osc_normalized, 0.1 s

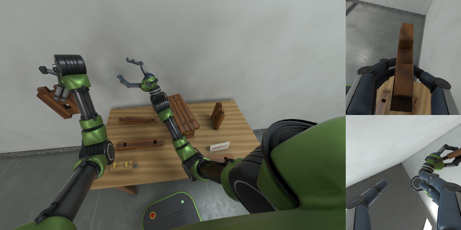R 653 0 1279, 42 74 53, -26 66 -71, 66, tips 0 -42 145, 12 41 147, -12 41 147. L 691 315 1188, 5 68 -73, 100 -7 0, 20, tips 0 19 144, 12 -18 145, -12 -18 146. Base. Camera 107 -26 1578, 59 -22 -78, -35 -94 0

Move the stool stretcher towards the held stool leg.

[0.006, 0.004, -0.012, -0.005, 0.010, -0.002, -0.05, 0.000, 0.000, 0.000, 0.000, 0.000, 0.000, 0.000, 0.000, 0.000, 0.000, 0.002, 0.000, 0.000, 0.000, 0.000, 0.92, 0.000, 0.000, 0.000, 0.000, 0.000, 0.000, 0.000, 0.000, 0.000, 0.000, 0.000, 0.000]
